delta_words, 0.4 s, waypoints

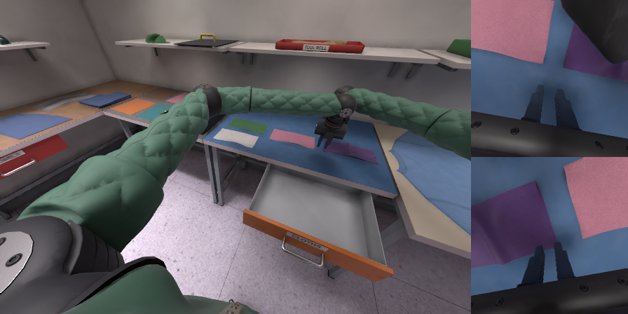R 501 469 717, 4 100 -2, -86 5 51, 18. L 409 446 597, 8 98 18, 91 0 -42, 20. Base. Camera 1272, 0 66 75, 100 1 0

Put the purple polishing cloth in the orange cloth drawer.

R left 1 down 3 away 2 tipnear 1 ccw 5 L right 12 near 5 tipaway 0 B500500500
